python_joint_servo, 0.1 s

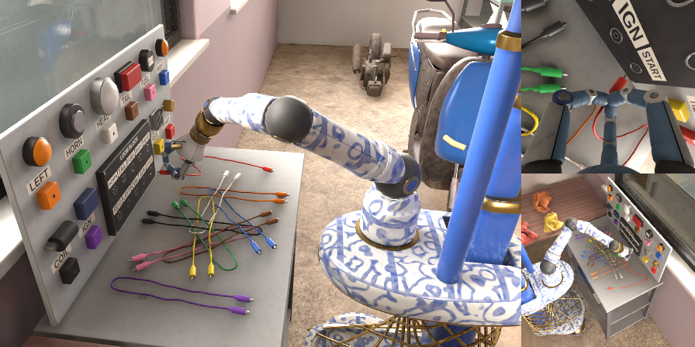R joints -32 55 -72 99 92 54 -5, 664 -118 65, 57 0 -82, 32 -92 22, 0, tips 0 -7 133, 8 2 130, -4 7 134. Torso joints 422. Base. Camera 264 972 742, 11 -85 -51, -99 -13 1
arm.servo_j([-0.561, 0.965, -1.256, 1.731, 1.598, 0.940, -0.092])
arm.gripper.move(0.000)
arm.move_thumb(0.000, -0.007, 0.133)
arm.move_index(0.008, 0.002, 0.130)
arm.move_middle(-0.004, 0.007, 0.134)
torso.move(0.422)
base.move(0.000, 0.000, 0.000)

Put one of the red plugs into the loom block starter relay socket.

arm.servo_j([-0.560, 0.965, -1.253, 1.732, 1.602, 0.939, -0.100])
arm.move_thumb(0.000, 0.005, 0.124)
arm.move_index(-0.002, -0.002, 0.122)
arm.move_middle(0.011, -0.006, 0.119)
